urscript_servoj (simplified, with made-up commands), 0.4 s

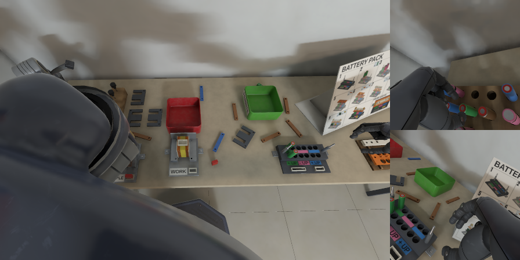R joints 37 68 -50 23 98 -85 -77, 614 -302 993, -8 32 -94, 55 80 23, 40, tips 15 19 125, 24 74 126, 6 74 125, -10 40 66, -21 39 60. L joints 91 48 -21 54 20 -62 -7, 212 801 944, 0 0 -100, -38 -93 0, 13, tips 15 -27 124, 15 -66 125, 6 -44 74, -10 -41 66, -22 -40 59. Torso joints 683. Base. Head 34 60. Camera 88 38 1527, 41 27 -87, 55 -83 0
right: servoj([0.6384, 1.1835, -0.8690, 0.4063, 1.7062, -1.4901, -1.3366])
right: rq_move(150)
right: set_thumb([0.015, 0.019, 0.125])
right: set_index([0.024, 0.074, 0.126])
right: set_middle([0.006, 0.074, 0.125])
right: set_ring([-0.010, 0.040, 0.066])
right: set_little([-0.021, 0.039, 0.060])
left: servoj([1.5932, 0.8296, -0.3693, 0.9346, 0.3468, -1.0777, -0.1243])
left: rq_move(220)
left: set_thumb([0.015, -0.027, 0.124])
left: set_index([0.015, -0.066, 0.125])
left: set_middle([0.006, -0.044, 0.074])
left: set_ring([-0.010, -0.041, 0.066])
left: set_little([-0.022, -0.040, 0.059])
set_torso([0.683])
set_base([0.000, 0.000, 0.0000])
set_head([0.5858, 1.0557])

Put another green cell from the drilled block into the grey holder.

right: set_ring([-0.010, 0.040, 0.067])
left: servoj([1.5943, 0.8202, -0.3681, 0.9259, 0.3467, -1.0619, -0.1311])
left: set_middle([0.006, -0.043, 0.074])
left: set_ring([-0.010, -0.041, 0.065])
left: set_little([-0.022, -0.040, 0.060])
set_base([0.000, 0.000, 0.0003])
set_head([0.5870, 1.0551])
